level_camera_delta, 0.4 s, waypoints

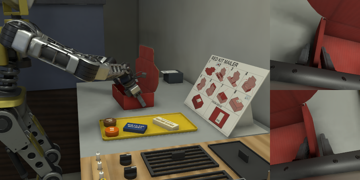R 35 437 1238, 48 86 16, 31 0 -95, 28. L -37 434 1474, 53 83 17, 32 -1 -95, 28. Base. Camera 465, 0 28 96, 100 1 0

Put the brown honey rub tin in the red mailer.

R494432492500498501506 L491434499500501502500 B500500500
